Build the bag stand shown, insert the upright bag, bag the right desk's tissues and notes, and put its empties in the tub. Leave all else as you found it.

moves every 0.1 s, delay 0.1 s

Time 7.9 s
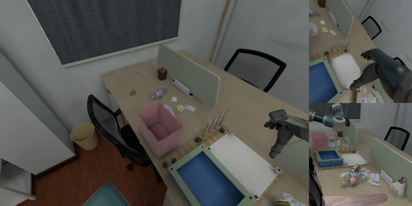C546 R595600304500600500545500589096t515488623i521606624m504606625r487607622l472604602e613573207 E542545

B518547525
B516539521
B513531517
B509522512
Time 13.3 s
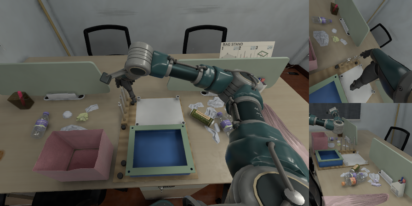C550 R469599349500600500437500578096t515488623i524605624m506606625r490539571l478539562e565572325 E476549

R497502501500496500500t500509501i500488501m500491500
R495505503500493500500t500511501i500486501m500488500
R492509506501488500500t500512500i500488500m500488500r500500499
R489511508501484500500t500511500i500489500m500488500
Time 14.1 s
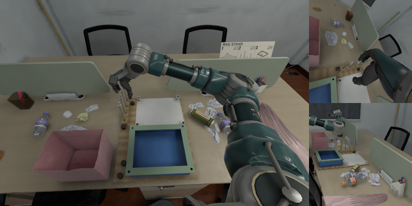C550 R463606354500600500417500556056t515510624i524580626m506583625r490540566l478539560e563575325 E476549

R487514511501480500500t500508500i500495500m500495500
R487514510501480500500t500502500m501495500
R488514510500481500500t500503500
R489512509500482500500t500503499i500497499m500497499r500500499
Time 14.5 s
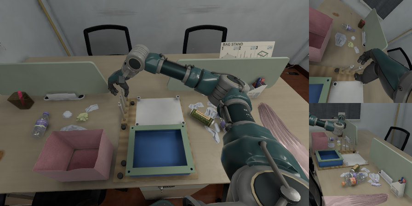C550 R458612359500600500405500530037t515521624i524572626m506573625r490540566l478539560e557578326 E476549

R490510507500485500500t501511498i499494499m500494498r500500497l501500498
R492508505501488500500t500501500i500499500m500499500r500500499l501500500
R495505503501492500500i500502501m500501501r500500501
R497503501500495500500t499495501m500503501
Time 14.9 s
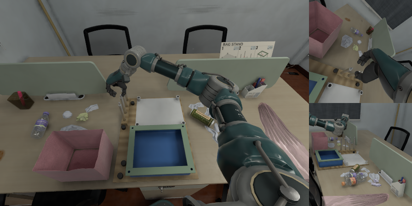C550 R454616362500600500400500509025t516528623i523568625m506568624r490540565l479540559e551579327 E476549

hold
R499500499
hold
hold
hold
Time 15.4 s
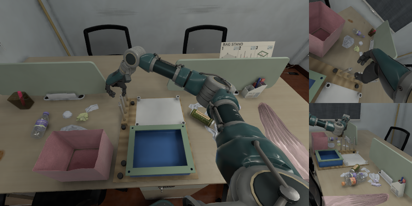C550 R454617363500600500400500505033t515523624i524571626m506571625r490540566l479539560e549580327 E476549

R498508496
R496517494
R495526493
R495528495
R497531496
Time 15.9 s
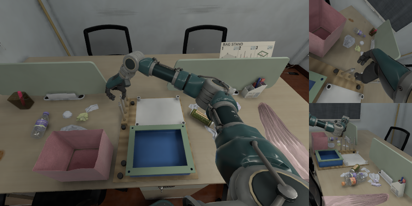C550 R452623362500600500400500505033t515523624i524571626m506571625r490540566l479539560e549583326 E476549

R499529498e501511496
R499525498e500507498
R500519499e499507498
R499510498
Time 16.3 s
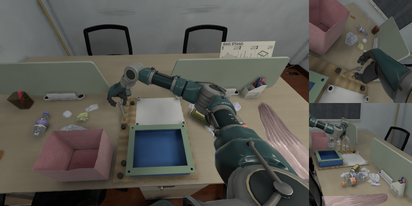C550 R452635361500600500400500505033t515523624i524571626m506571625r490540566l479539560e548587325 E476549

hold
R499499499
Rt500503500i500495499m500497500
Rt500505500i500493499m500495500
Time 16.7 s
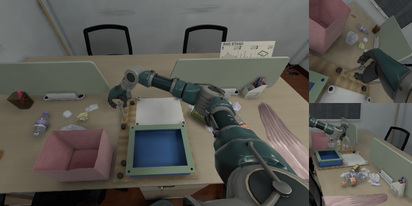C550 R452637361500600500400500505033t515523624i524571626m506571625r490540566l479539560e548588324 E476549

Rt500505500
Rt500504500i500496500m500495500
Rt500504500i500496500m500495500
Rt500504500m500495500
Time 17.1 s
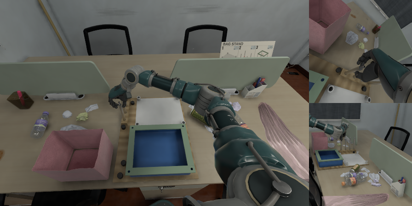C550 R452637361500600500400500505021t515528624i524564625m506565625r490540566l479539560e548588324 E476549

Rt500504500i500496500m500495500
Rt500504500i500496500m500495500
Rt500504500i500496500m500495500
Rt500504500i500496500m500495500
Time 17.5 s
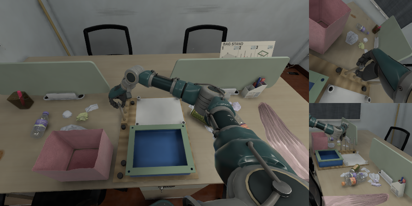C550 R452637361500600500400500505011t515532625i524558625m506558626r490540566l479539560e548588324 E476549

Rt500499500i500495500m500500499
Rt500504499i500499500m500498499r500500499
R500498498t500505498r500500498l500500498
R500491498t500507498m500497499r500500497
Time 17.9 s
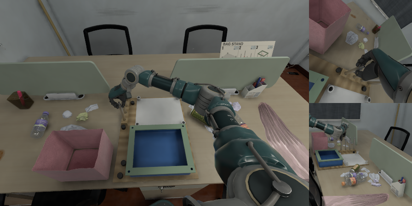C550 R452637361500600500400500505010t515532625i524557626m507558625r490540566l479539560e548588324 E476549

R500481498i499499499r500500497l500500497
R499473499t500505499i499498499
R500472498
R499477499r500501499
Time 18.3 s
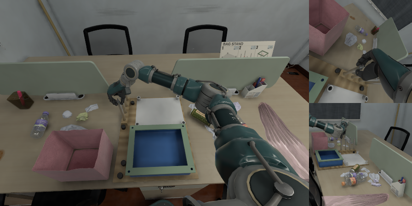C550 R452629361500600500400500505010t515533624i524558625m507558625r490540563l479540557e549585325 E476549

R500485499
R499492499
hold
R500499498
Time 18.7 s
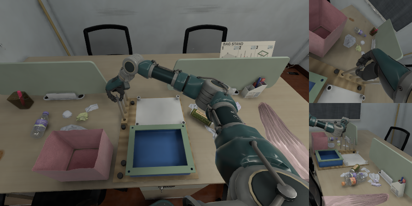C550 R452624361500600500400500505010t515533624i524558625m507558625r490541562l479540556e549583326 E476549

hold
hold
hold
R502499500500503500500
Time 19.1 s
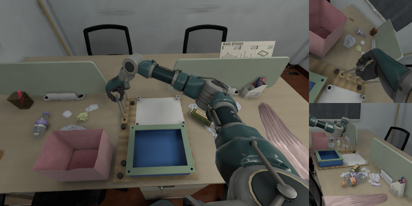C550 R452624361500600500400500505010t515533624i524558625m507558625r490541562l479540556e549583326 E476549

R506499502500505500500
R511498505501509500500
R515498507501512500500
R519497509500515500500
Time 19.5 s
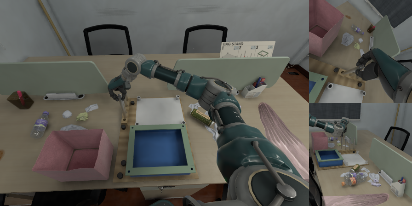C550 R455624363500600500401500514010t515533624i524558625m507558625r490541562l479540556e551583326 E476549

R521497510500517500500
R523497512500519500500e521493496
R524498512501520500500e521494495
R525497513501520500500
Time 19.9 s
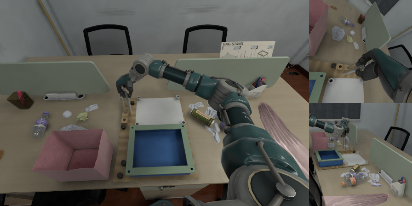C550 R464623368500600500407500538010t515533624i524558625m507558625r490541562l479540556e559581324 E476549

R525497512500520500500
R525496512500520500500
R525497512500520500500
R524497512501520500500
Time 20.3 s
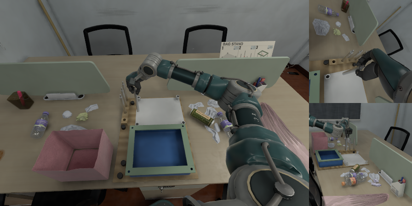C550 R474622373500600500422500562010t515533624i524558625m507558625r490541562l479540556e566580322 E476549

R524497512501520499500
R524496512500520499500
R524496512500519500500
R525497513500520500500
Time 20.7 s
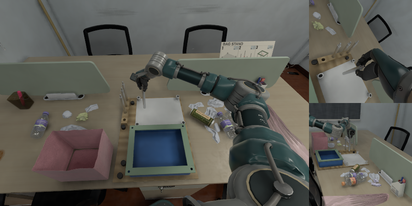C550 R484621379501600500442500582010t515533624i524558625m507558625r490541562l479540556e571579320 E476549

R525497513501520500500
R525497512501520500500
R525497512500520499500e505495499
R525497512500520499500
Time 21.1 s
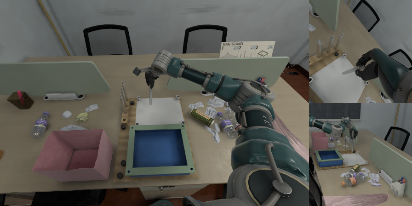C550 R495620384500600501467499594010t515533624i524558625m507558625r490541562l479540556e574579318 E476549

R524496513500520500500
R524497512500520500500
R524497512501520500500
R524497512501520499500
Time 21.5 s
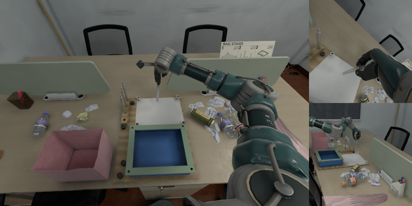C550 R505619390501600500495500600010t515533624i524558625m507558625r490541562l479540556e575577318 E476549

R525496513500520499500
R524496513500520500500
R524496513501520500500
R524497512501519499500
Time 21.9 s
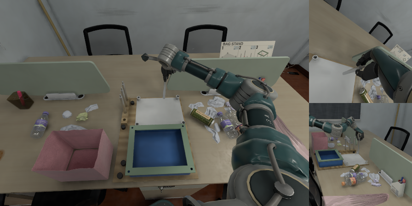C550 R516618396501600501526499596010t515533624i524558625m507558625r490541562l479540556e574577319 E476549

R525496512500520499500
R525497512500520500500e494496504
R524497512500520500500e493494505
R524497512501519500500e492497505
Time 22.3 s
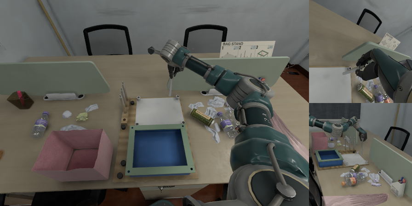C550 R526617401502600500549499587010t515533624i524558625m507558625r490541562l479540556e572576320 E476549

R523496511501518499500
R521497510500517499500
R518497509500515500500
R514498507501512500500
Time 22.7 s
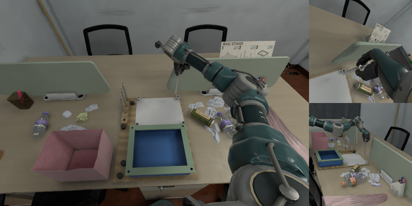C550 R535616406502600500569499572010t515533624i524558625m507558625r490541562l479540556e569575322 E476549

R512499505501510500500
R509504503500508500500
R507509502500506499500
R503514501
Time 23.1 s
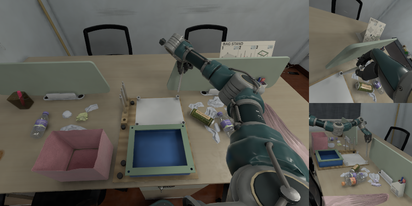C550 R539617409502600500578499562010t515533624i524558625m507558625r490541562l479540556e566575323 E476549

R501515500
R500512499
R500508498
hold
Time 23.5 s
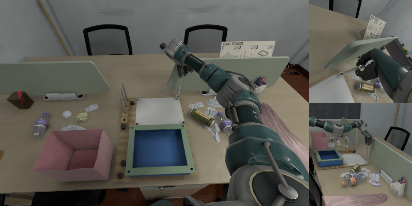C550 R540623409503600500579498561010t515533624i524558625m507558625r490541562l479540556e565577323 E476549

R499501498
R499499499500501501500
hold
hold
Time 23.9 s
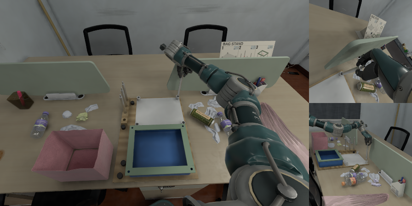C550 R540624409502600500580498560010t515533624i524558625m507558625r490541562l479540556e565578323 E476549

hold
hold
hold
R500498498
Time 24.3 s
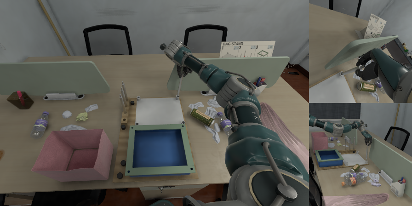C550 R540623409502600500580499560010t515533624i524558625m507558625r490541562l479540556e565578323 E476549

hold
hold
hold
R499504500
R499510500
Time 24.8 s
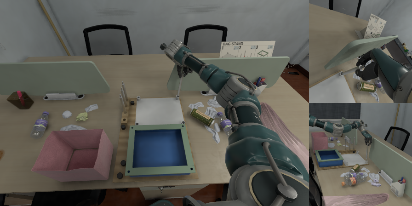C550 R540623409502600500580499560010t515533624i524558625m507558625r490541562l479540556e565578323 E476549

R499512500
R500509500
R500506499
R499506498
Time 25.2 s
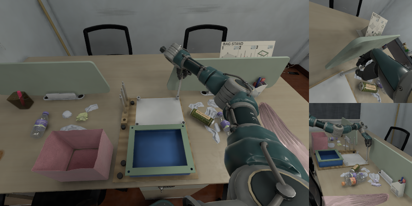C550 R540628410502600500580499560010t515533624i524558625m507558625r490541562l479540556e564579323 E476549

R499506498
R499507499
R500510499
R500514499
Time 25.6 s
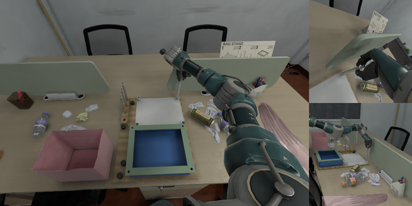C550 R540631410502600500580499560010t515533624i524558625m507558625r490541562l479540556e563580323 E476549

R500514498e497503500
R499511498e497501501
hold
hold
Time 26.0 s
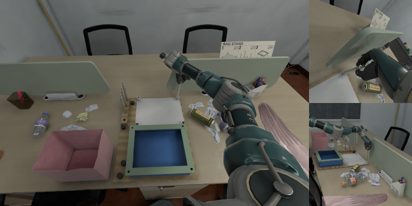C550 R540636410502600500580498560010t515533624i524558625m507558625r490541562l479540556e563582322 E476549

hold
Rt500502500i500499500m500499500
Rt500501500i500499500m500499500
Rt500499500i500501500m500501500
Rt500498500i500502500m500502500
Rt500498500i500503500m500503500
Rt500497500i500503500m500503500
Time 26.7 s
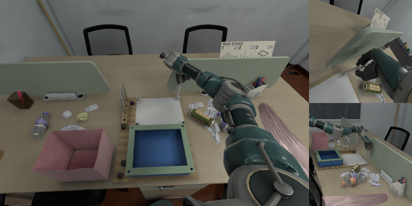C550 R540636410502600500580499560014t515531625i524560626m507560626r490541562l479540556e563582322 E476549

Rt500492500i500509500m500509500r500500502l500500501
Ri500509500m500509500l500500502
Rt500495500
Rr500500502l500500502
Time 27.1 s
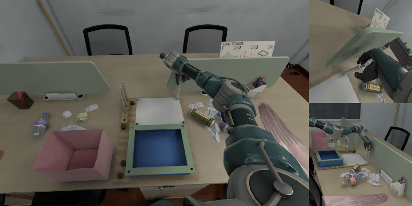C550 R540636410502600500580498560029t515524625i524568626m507568626r490541564l479540558e563582322 E476549

hold
Rr500500502
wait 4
R500490498
R499479498
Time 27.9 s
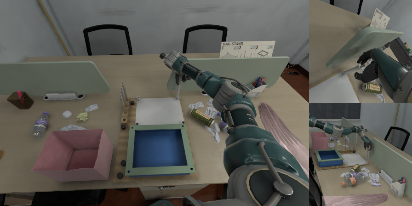C550 R540636410502600500580498560032t515523625i524570626m507569626r490541566l478540559e563581322 E476549

R499468498500499500500
R497464498500498500500i500501500m500502500
R495469496500496500500
R489477494500492500500i500501500
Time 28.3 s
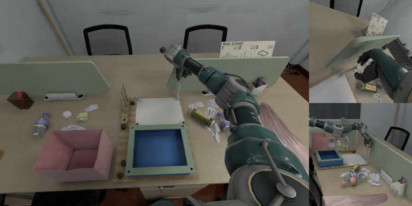C550 R540624410502600500579498562032t515523625i524570626m507570626r490541566l478540559e565577323 E476549

R483488491500487499500
R479494490500484499500
R476499489500481500500
R474499489500480500500
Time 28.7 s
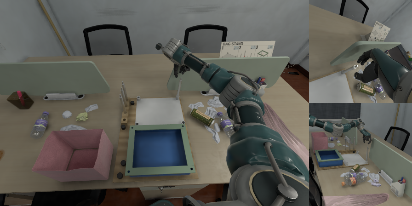C550 R534620407503600500568498573033t515523625i524571626m507571626r490541566l478540559e567577322 E476549

R474499488500480500500e507499497
R474499488500480500500e507498497
R474499488500479501500
R473499488499479501500
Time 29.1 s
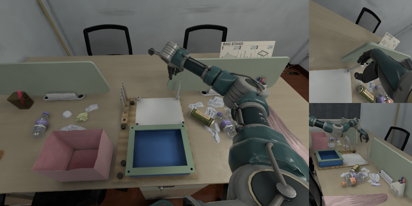C550 R522620403502600501542498591033t515523625i524571626m507571626r490541566l478540559e571577320 E476549

R474498488500480500500
R474498488500480500500
R474499488500480500500
R474499488500480500500
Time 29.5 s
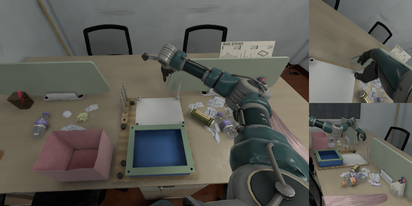C550 R513620399502600501518499598033t515523625i524571626m507571626r490541566l478540559e572577320 E476549

R473499488500480500500
R474499488499479500500
R474499488499479500500
R474498488500480501500
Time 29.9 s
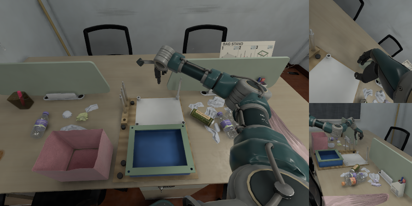C550 R503620395502600501489499599033t515523625i524571626m507571626r490541566l478540559e572578320 E476549

R474498488500480501500e497498502
R474499488500480500500
R474499488500480500500
R473500488500480500500
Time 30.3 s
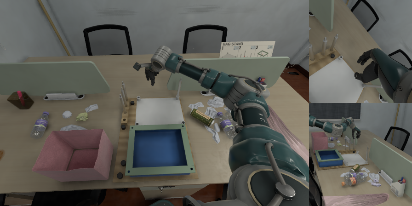C550 R492619391501600501461500592033t515523625i524571626m507571626r490541566l478540559e570578321 E476549

R474498488500480500500
R474499488500480500500
R474499488500479501500
R474499488500480500500
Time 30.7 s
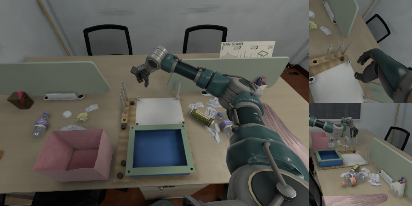C550 R482620386501600501437500578033t515523625i524571626m507571626r490541566l478540559e566578322 E476549

R474498488500480500500
R474499488499480500500
R474499488499480500500
R474499488500480500500
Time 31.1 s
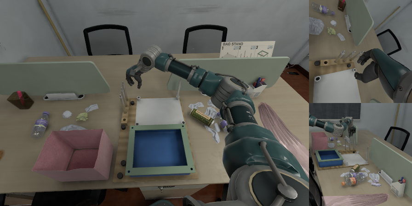C550 R470619382501600500415500553033t515523625i524571626m507571626r490541566l478540559e558579325 E476549

R474499488500479500500
R474499488500480500500
R475499489500481500500
R477499489500482500500
